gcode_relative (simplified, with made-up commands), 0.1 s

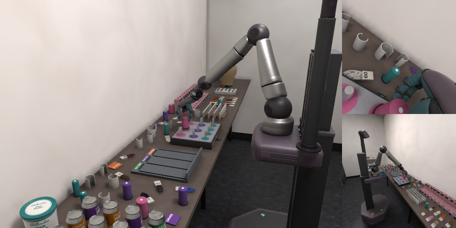R 537 -149 106, -1 -2 -100, 100 -10 -1, 33, tips 15 21 124, 24 68 125, 7 70 126, -10 43 56, -22 42 51. Base. Camera 104 1250 642, 33 -89 -33, -94 -34 -3

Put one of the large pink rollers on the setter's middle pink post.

G91 G1 X-0.2 Y0.1 Z-0.7 A0.0 B0.0 C0.0 S17.8
